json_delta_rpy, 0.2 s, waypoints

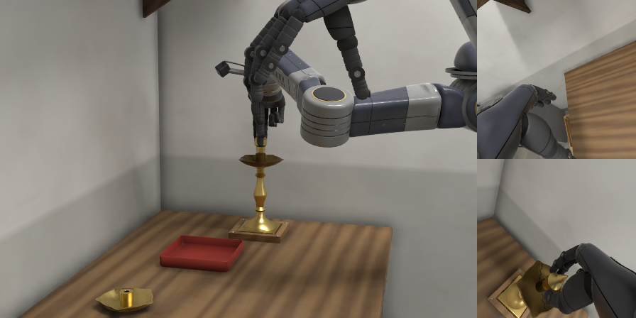R 459 -555 234, 0 1 -100, -10 -99 -1, 28, tips 16 25 124, 24 68 126, 6 69 126, -10 40 65, -21 39 59. L 501 330 445, 0 0 -100, -100 0 0, 96, tips 15 12 123, 21 -106 124, 4 -106 125, -13 -107 122, -28 -104 102. Base. Camera 636 1106 528, -7 -98 -20, -100 7 1

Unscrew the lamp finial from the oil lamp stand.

{"right": {"position": {"x": -0.2, "y": -0.5, "z": -0.2}, "rotation": {"roll": -0.5, "pitch": 0.0, "yaw": -15.8}, "grip": 0.23, "thumb": {"thumb_x": -1.0, "thumb_y": 4.4, "thumb_z": 0.0}, "index": {"index_x": -0.2, "index_y": -4.3, "index_z": -0.3}, "middle": {"middle_x": 0.0, "middle_y": -0.9, "middle_z": -0.6}, "ring": {"ring_x": 0.0, "ring_y": 0.1, "ring_z": 1.1}, "little": {"little_x": 0.3, "little_y": 0.2, "little_z": 0.2}}, "left": {"position": {"x": 0.1, "y": -0.2, "z": 0.0}, "rotation": {"roll": 0.0, "pitch": -0.1, "yaw": 0.0}}, "base": {"forward": -0.2, "left": -0.1, "turn_left": 0.0}}
